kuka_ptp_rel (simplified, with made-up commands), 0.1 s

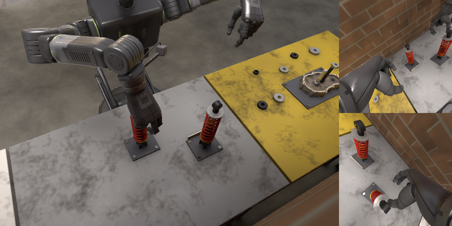R joints 139 27 -105 64 -72 88 -154, 614 -175 255, -29 -5 -96, 94 16 -30, 53, tips 14 11 125, 24 80 126, 6 80 126, -10 40 66, -21 39 60. L joints 145 50 -89 88 110 -83 35, 523 200 349, -7 -25 -97, -97 26 0, 33, tips 15 -14 125, 15 -79 125, 6 -44 74, -10 -40 66, -22 -39 59. Torso joints 133. Base. Camera 984 -326 831, -49 31 -81, 49 87 3

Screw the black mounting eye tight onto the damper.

R: GRIP(52.8)
R: SET_thumb({thumb_x 0.4, thumb_y 1.4, thumb_z -0.1})
L: GRIP(32.7)
